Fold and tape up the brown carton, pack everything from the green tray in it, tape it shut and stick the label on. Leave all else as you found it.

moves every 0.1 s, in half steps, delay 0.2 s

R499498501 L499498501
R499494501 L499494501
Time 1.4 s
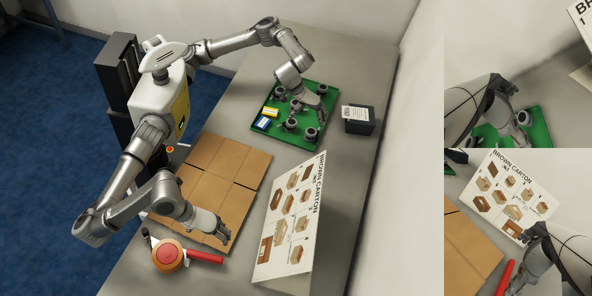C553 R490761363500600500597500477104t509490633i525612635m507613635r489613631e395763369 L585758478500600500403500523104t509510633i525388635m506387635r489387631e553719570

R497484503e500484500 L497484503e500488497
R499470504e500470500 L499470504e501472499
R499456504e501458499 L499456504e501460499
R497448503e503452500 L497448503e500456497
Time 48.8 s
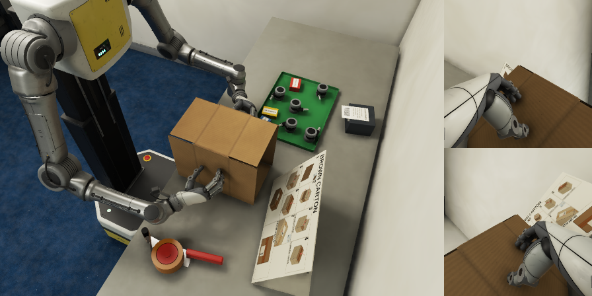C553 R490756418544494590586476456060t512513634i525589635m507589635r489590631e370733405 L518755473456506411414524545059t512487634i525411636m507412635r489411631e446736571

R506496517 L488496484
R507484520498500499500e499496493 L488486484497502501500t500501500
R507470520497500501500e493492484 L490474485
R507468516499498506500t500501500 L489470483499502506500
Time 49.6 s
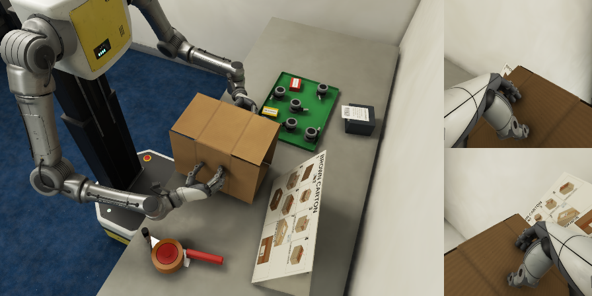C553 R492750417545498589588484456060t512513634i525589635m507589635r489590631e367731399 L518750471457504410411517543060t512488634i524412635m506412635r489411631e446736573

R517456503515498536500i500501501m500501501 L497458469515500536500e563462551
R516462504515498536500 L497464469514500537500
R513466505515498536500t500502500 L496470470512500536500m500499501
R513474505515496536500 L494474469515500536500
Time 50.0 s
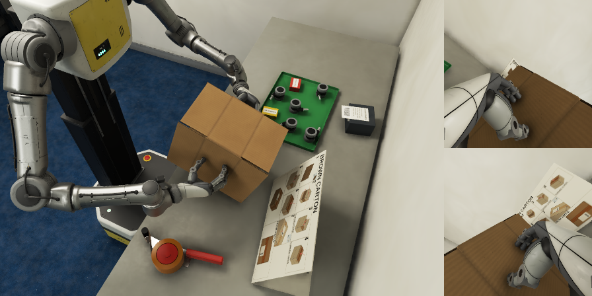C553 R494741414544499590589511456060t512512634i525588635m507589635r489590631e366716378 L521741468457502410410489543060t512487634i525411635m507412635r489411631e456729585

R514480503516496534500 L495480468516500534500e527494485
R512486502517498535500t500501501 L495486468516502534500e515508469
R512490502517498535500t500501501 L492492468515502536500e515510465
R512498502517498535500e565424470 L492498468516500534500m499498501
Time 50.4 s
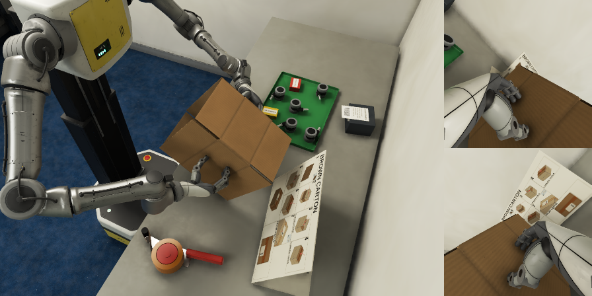C553 R497737411544500590583539459060t512513633i525589636m507589635r489590631e375694359 L523737464457501409417461539060t512487634i525411635m507412635r489411631e465723589

R511504504517498535500e562436479 L494504469516500534500
R511510504516498534500i500501499m499500501e562444487 L493510471517500535500
R511514504515498536500e559454492 L490516472516500537500t500499501
R510520506516498537500e560468499 L490524472516500537500i500501501m500499501
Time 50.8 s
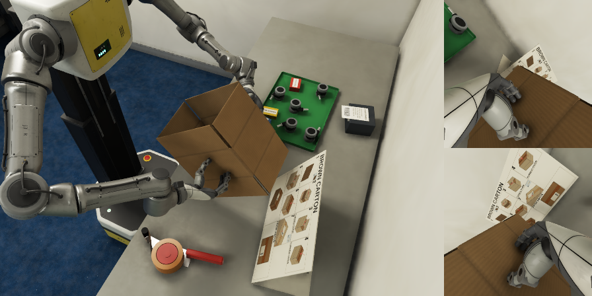C553 R498738407544500590569564466060t512513634i525589636m507589635r489590631e385677351 L524738461458500409430436532060t512487634i525411635m506411635r489411631e468724584

R510528506516498537500i500499500e555478503 L490528472517500535500
R510532506517498535500e552494508 L490534472517500532500
R510538508516500534500m501500502e546506512 L489540474516500534500i500501500
R507542508515500536500e547512515 L489546475517500535500
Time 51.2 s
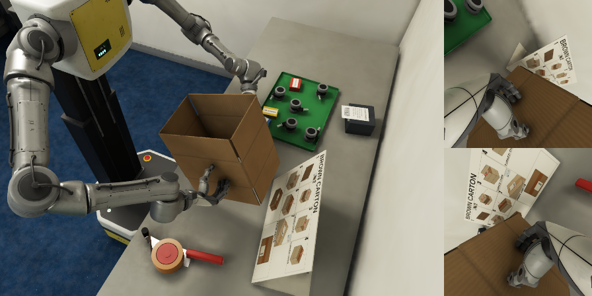C553 R499744404542500591550583476060t512513634i525589635m506589635r489590631e393671350 L525744458458500409450417523059t512486634i525411636m506411636r489411631e474723579

R507546508516498534500e551516519 L487546474516500534500
R508544511514498528500 L488544477513500526500
R508538514510500519500 L488540480510502519500t500501500
R506526517 L486528483i499501500
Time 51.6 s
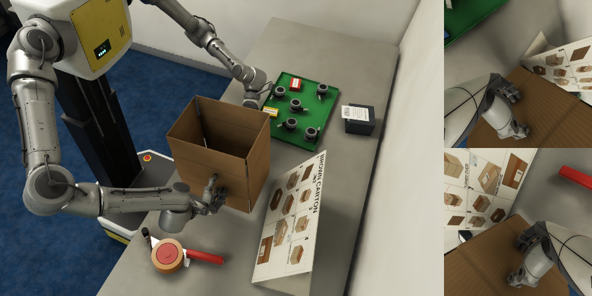C553 R499753401542501591530594485060t512513634i525588635m506589635r489590631e400673353 L525753456458500409470406514059t512487634i525411636m506411635r489411631e478722573

R504514521t500501500 L485516485i499501499
R504504521
L487500486500500500500t500499500
Rm501502501 Li500499500
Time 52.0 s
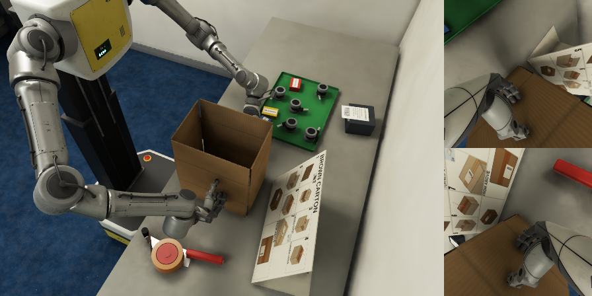C553 R499760400542501591522597489060t512512634i525588635m506587635r489590631e403677355 L525760455458500409478403510060t512489634i525413635m506413635r489411631e479722570

Rt501504499 Lt500497499m501496501
R505496516m501503501 L492498489
R499496502 L498498503t501496500i501498501m501495502
R491496483m501504501 L506498522m501494502
R483498468t500500501 L515498538
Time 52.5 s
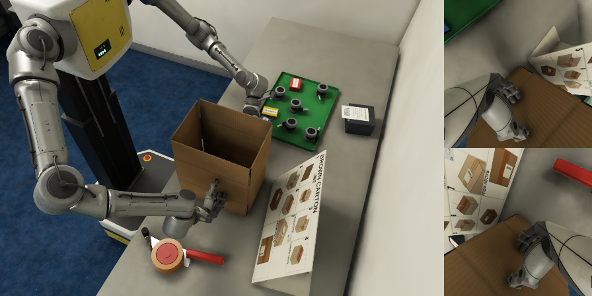C553 R499760401542501591522597489059t512512633i525588635m507587635r489590631e404678355 L525760455458500409478403510060t512489633i525412635m506413635r489411631e479722569

R479498463500500500500t500498501m499500500e475516500 L518498542t500501500m500501499
R486496476m499498499 L508498527i500501500m500503499
L501496510
hold
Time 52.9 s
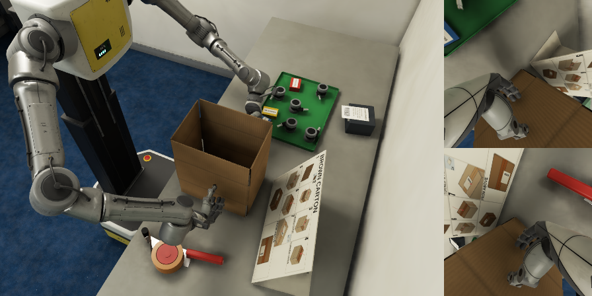C553 R497760395542501591522597489059t513514634i525588635m507591636r489590631e400679355 L527760461458500409478403510060t513486634i525411636m507408636r489411631e479721573

hold
hold
Lt499507501i500491498m500497499r500499500
L498498503t496523499i500473493m500482496r500490499
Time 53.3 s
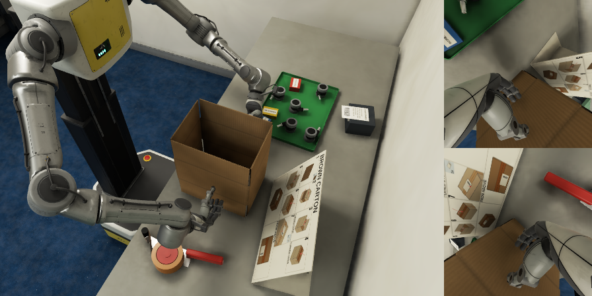C553 R496760394542500591522597489059t512513634i525588635m506589635r489590631e399679355 L528760462458500409478403510060t513487634i525411636m507411636r489411631e480720574

Lt494540490i499462487m500467491r500475494
Lt495539484i499461480m500456480r500458484
Lt497528483i499476485m499469483r500461480
Lt499513490i500486490r500476486
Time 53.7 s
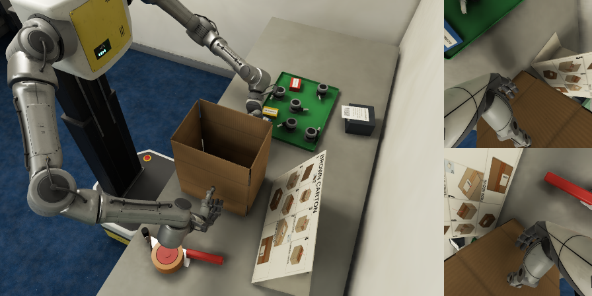C553 R496760394542500591522597489059t512513634i525588635m506589635r489590631e399679355 L528760462458500409478403510104t509511632i525385629m507392632r489399630e480720574

Li500494495m500492494r500489491
Lt500503497r500495496
Lm500497498
hold
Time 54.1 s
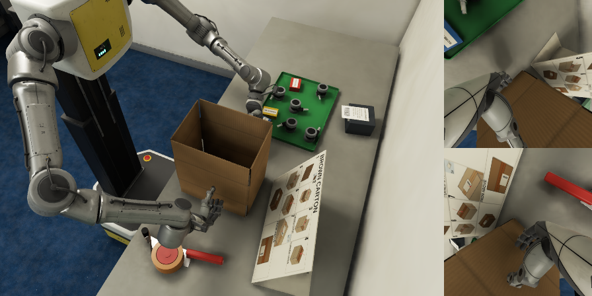C553 R496760394542500591522597489059t512513634i525588635m506589635r489590631e399679355 L528760462458500409478403510104t506537617i524359613m506361615r488360611e480720574

Lt500501499
Rt499497500i500506500m500502500
Rt497483500i500522496m500513498r500506500
Rt495464493i500534490m500531492r500519497
Rt495459485i500539482m500544482r500538488
Rt496467481i500531481m500538480r500544479
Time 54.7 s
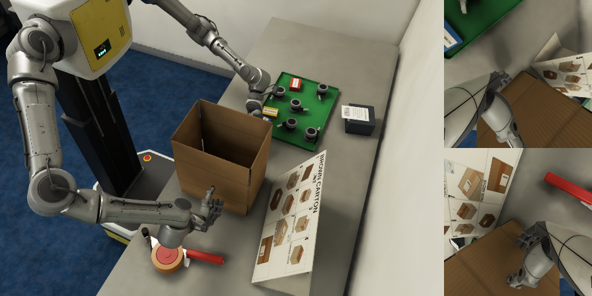C553 R496760394542500591522597489072t511507635i525597634m506593635r489591631e399679355 L528760462458500409478403510104t506539615i524358611m506357612r488357608e480720574

Rt498482487i500519487
hold
Rm500503498r500505496
Rm500501499
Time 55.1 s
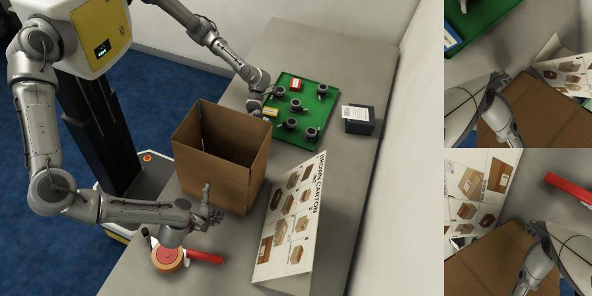C553 R496760394542500591522597489104t507476626i525640614m507640614r489638613e399679355 L528760462458500409478403510104t506539615i524358611m506357612r488357608e480720574

hold
R497498501t500501501i500498502m500499501r500499501
R485498482488496500500t500505503i500495505m500496504r500495504 L507464499505510491500
R468498455473492503500t501507507i500491508m500492508r500492507 L522418498512522479500
R459496445461488504500t501510509i500490509m500490509r500490509 L529396484517528473500
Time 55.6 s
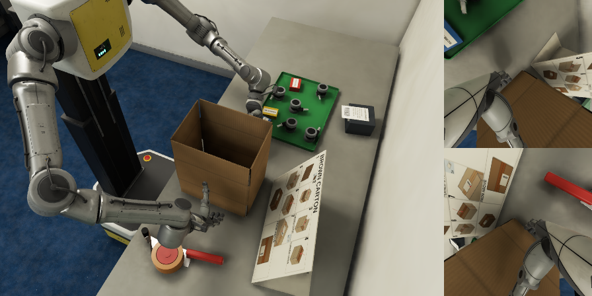C553 R496760394542500591522597489104t506462615i525642613m507642612r489643609e399679355 L528760462458500409478403510104t506539615i524358611m506357612r488357608e480720574

R459498454456486505500t501510507i500494505m500489509r500490509 L526402469518532471500
R460500464456486505500t500505503i500494504m500495504r500496504 L523412458516534470500
R463500468456486505500i500495504m500495504r500496503 L522420453517532469500
R464500473456486505500i500496503e535420494 L519428449516530470500
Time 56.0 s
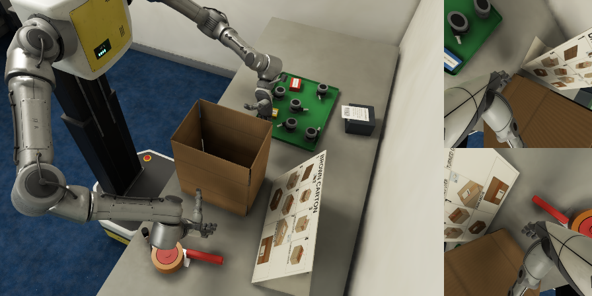C553 R488761383534525590521592466104t507472625i525632622m507631623r489632619e397667350 L532742459443519420462408505104t506539615i524358611m506357612r488357608e494709571

R465500476458486506500r500498502 L516432450516530470500
R464500478460486505500t500501500m500499500e510456499 L514436450516530470500
R464500482459486505500t499502501i500496501m500498500e472496493 L509438446516530472500
R462504481457486504500t500501500i500500501m500501500 L502442442516530472500
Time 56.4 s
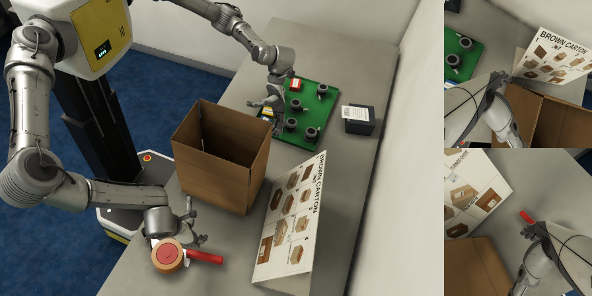C553 R480763376523555580522577441104t507475626i525627626m507627627r489628622e402649348 L537727448433543439443418505104t506539615i524358611m506357612r488357608e508696557

R464504478457486504500i500501500m500501500 L495444438516532470500
R464504478457488504500t500499499 L485450437519532469500
R466502479457486504500 L470456438517530469500
R463504480457486504500 L451464443516530470500
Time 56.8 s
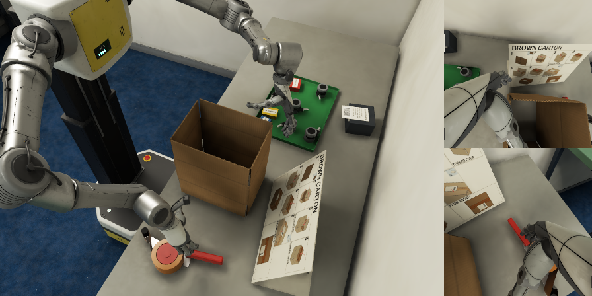C553 R472765370513578561527556422104t507476626i525626627m507627627r489628623e394650347 L538716436433564462428431510104t506539615i524358611m506357612r488357608e516681540

R462506479456486505500e497514501 L437468449516532470500
R460512478458486506500e503516502 L426472452516532470500
R460518478459486505500e503528504 L417478456516530470500
R462536477461488504500e508540507 L409490459516530470500
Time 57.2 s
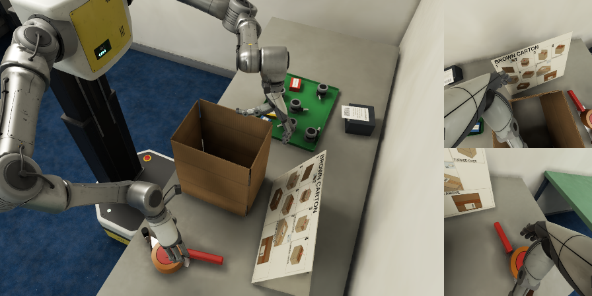C553 R464767363505595532535528411104t507476626i525626626m507627627r489628623e390652346 L529708424444582487418447521104t506539615i524358611m506357612r488357608e517671523

R469558483466490504500 L401504459518532471500
R476558489477492504500 L422510468514526478500
R490528497490496501500 L462506486
R498504503 Le498494492
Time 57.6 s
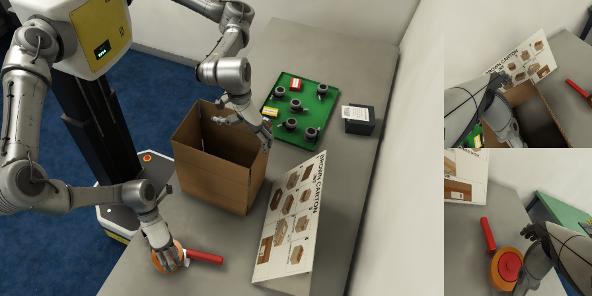C553 R456775357500600504543503410104t507476626i525626626m507627627r489628623e390661347 L510707415464593510414463535104t506539615i524358611m506357612r488357608e513665508

hold
L501496507498500499500
hold
L497498501500500500500
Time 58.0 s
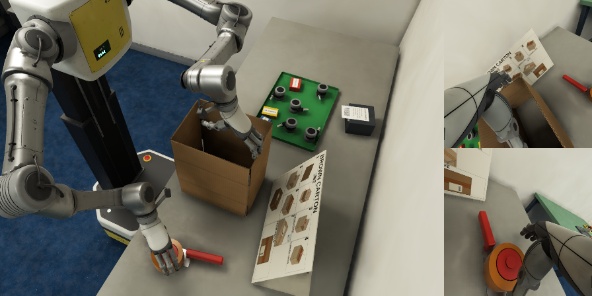C553 R454779356500600499544500410104t507476626i525626626m507627627r489628623e391664348 L506708413468594515414465538104t506539615i524358611m506357612r488357608e512664504

hold
R499502502
R501520503
R501538503
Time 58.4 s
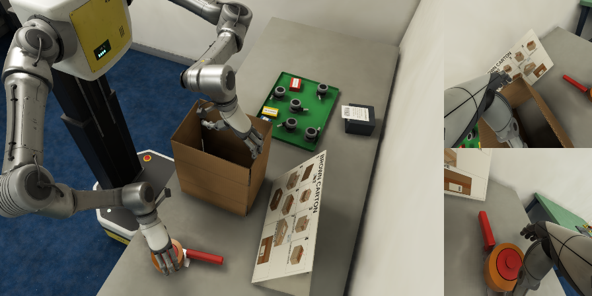C553 R454779356500600500544500410104t507476626i525626626m507627627r489628623e391664348 L506708413469594514414466538104t506539615i524358611m506357612r488357608e512664504

R499544502e518534512
R499544502
R500542500
R497538501
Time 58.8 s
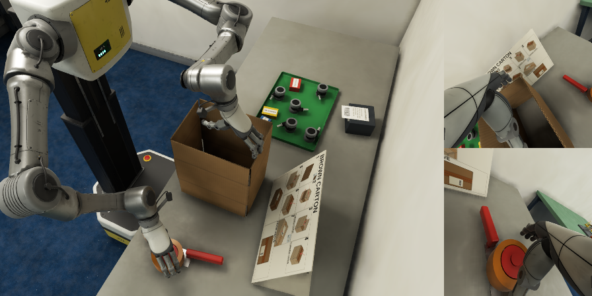C553 R454786356499600500544500410104t507476626i525626626m507627627r489628623e393670350 L506708413469594514414466538104t506539615i524358611m506357612r488357608e512664504

R498522503
hold
hold
hold
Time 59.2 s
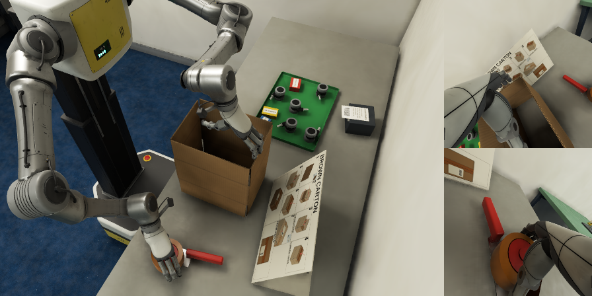C553 R454795355499600500544500410104t507476626i525626626m507627627r489628623e394676352 L506708413469594514414466538104t506539615i524358611m506357612r488357608e512664504

R499498502t501504501i500496503m500497503r500495503
Rt501507503i500492505m500493505r500492505
Rt501510505i500490506m500490506r500490506
Rt501510506i500489506m500489506r500490506
Rt500499500i500489504m500489504r500489504
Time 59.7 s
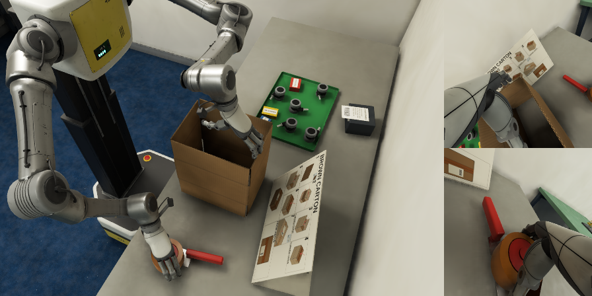C553 R454795355500600500544500410104t508479627i525623629m506624629r489623626e394676352 L506708413469594514414466538104t506539615i524358611m506357612r488357608e512664504

Rt499491495i500499500m500489502r500489502
Rt499491495m500490500r500489500
Rm500490500r500490500
Rt499513505i499491503m500497501r500502500
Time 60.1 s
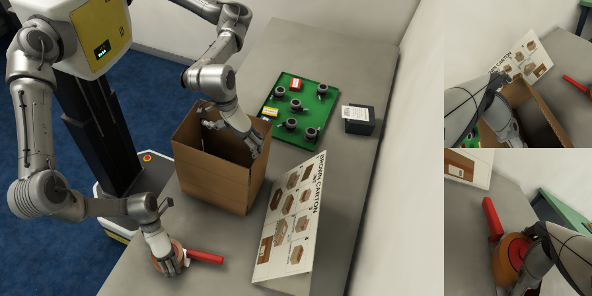C553 R454794355500600499544500410104t507478628i525615633m506609635r489609631e394676352 L506708413469594514414466538104t506539615i524358611m506357612r488357608e512664504

Rt499532510i499481505m500494501
Rt500547509i499474504m500489500
Rt498539506i499477503m500484499
R500488500t500544502i498468503m500473497r500498500
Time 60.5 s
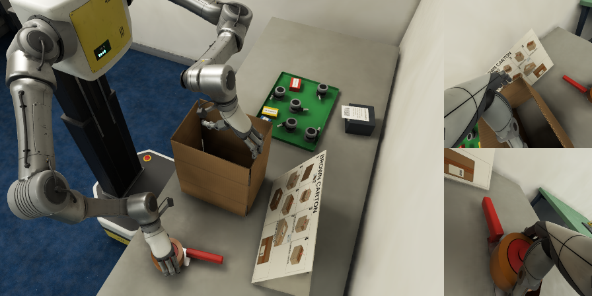C553 R454795355500600500544500410104t507478628i525612634m506606636r489604632e394676352 L506708413469594514414466538104t506539615i524358611m506357612r488357608e512664504

R502468501498498499500t499541501r500495500
R498444503498488499500t498539501i498468504r500492500e493456484
R493422505500472500500t498538500m500470497r500494501e478438478
R486416508500462500500t497537500e458430477
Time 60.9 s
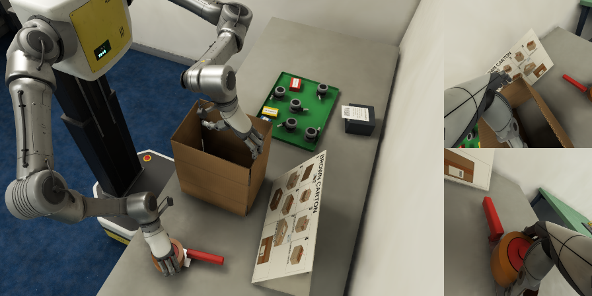C553 R455792355499600500545500411103t509491632i526612633m507609635r489606631e393674351 L506708413469594514414465538104t506539615i524358611m506357612r488357608e512664504

R479420509501456498500t497537500e456428480
R475428511501454498500t496537500i496464505r500495501
R474434513500454500500t496536500
R472438517500454500500t496536500r501495501
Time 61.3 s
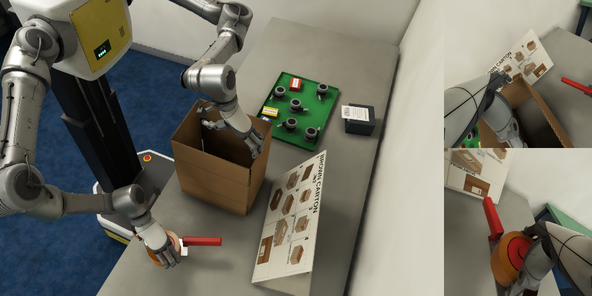C553 R452776356500600499566500425104t509492633i527614633m507610635r489606631e385659347 L506708413469594514414466538104t506539615i524358611m506357612r488357608e512664504

R470442520502454501500t495536500
R471444523502454501500t495536500
R472446526501454498500t494535500i496462505m500468498
R473450528501454498500t494535500i496461505e460458505
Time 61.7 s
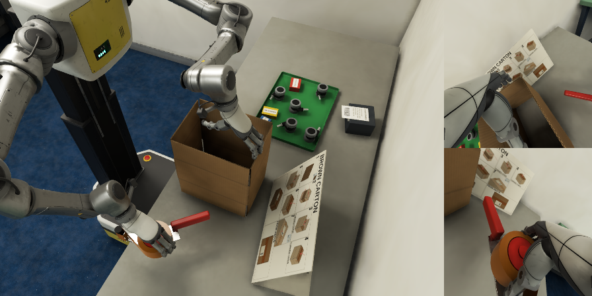C553 R446763359499600499588500452104t509491633i527615633m507610635r489607632e373647345 L506708413469594514414465538104t506539615i524358611m506357612r488357608e512664504

R473456533502454501500t494535500e465462506
R475460537502454501500t493534500e467470507
R478462540502454501500t493535500e464480507
R480466544502454501500t493535500e467488507
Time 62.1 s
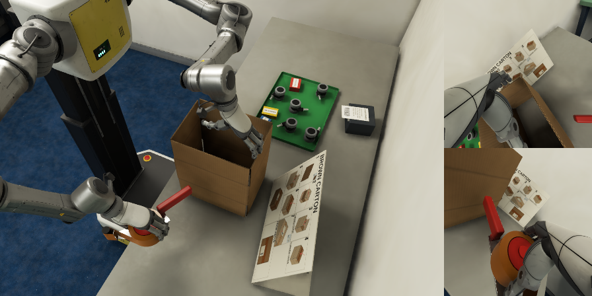C553 R440753365500600499599500486104t509491633i526615633m507610635r489607632e363637346 L506708413469594514414466538104t506539615i524358611m506357612r488357608e512664504

R480470548502454501500t493535500i496460505
R481480551502456501500t493535500
R486486554502454501500t493535500
R492494555500454500500t493535500r501495501
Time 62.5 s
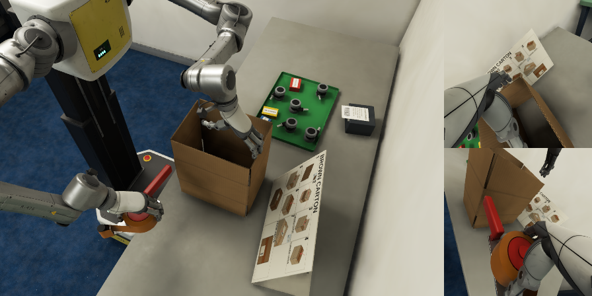C553 R436747374500600499598500520104t509491633i526615633m507610635r489607632e356634347 L506708413469594514414466538104t506539615i524358611m506357612r488357608e512664504

R497506555500454500500t493535500
R502516554502454501500t493535500
R507524550502454501500t494535500i496459505
R510530544502456501500t494535500
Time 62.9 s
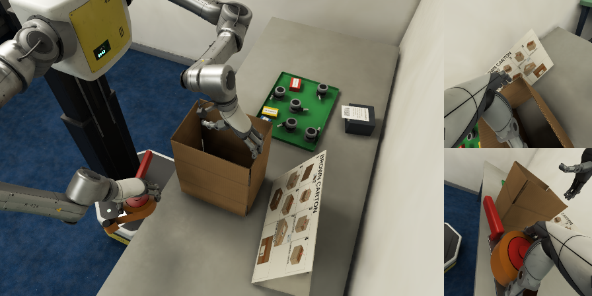C553 R434746384500600499588501548104t509491633i526616633m507610635r490607632e355638347 L506708413469594514414466538104t506539615i524358611m506357612r488357608e512664504

R511536538502456501500t494535500r501496501
R514540533500456500500t494535500
R516542529500456500500t494535500e547562501
R517544528500456500500t494535500r501496500
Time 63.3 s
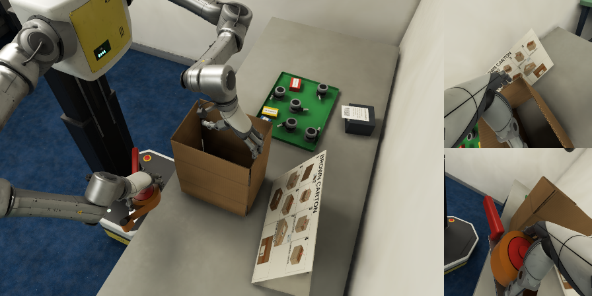C553 R436755394500600500562501578104t509491633i526616633m507610635r490607632e364649346 L506708413469594514414466538104t506539615i524358611m506357612r488357608e512664504

R516548525500454500500t494535500i496458505
R517550523500456500500t494535500
R518552521500456500500t494535499i496458504
R517556519499456502500t494535499r501495501
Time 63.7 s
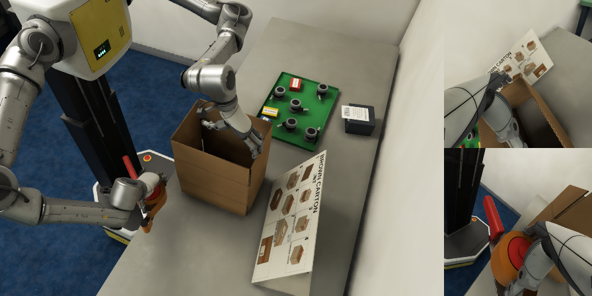C553 R439766399500600500531500595104t509491633i526616632m507610635r490607632e375662347 L506708413469594514414466538104t506539615i524358611m506357612r488357608e512664504

R517560519499454502500t494534499
R516558516500458500500t494533499
R512554511498466499500t493533500i497461504
R507544508498474499500t493534499
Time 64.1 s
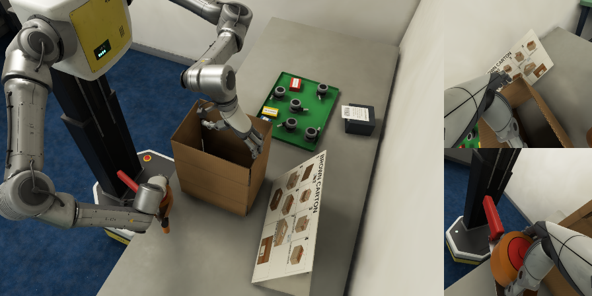C553 R443779403499600500497500600101t510494632i526613633m507610635r490606632e389675351 L506708413469594514414466538104t506539615i524358611m506357612r488357608e512664504

R503534506500482500500t493534499
R500526504499490502500t494534499
R499520502497496501500t494534499m500468498r501496500
R501512503t494534499
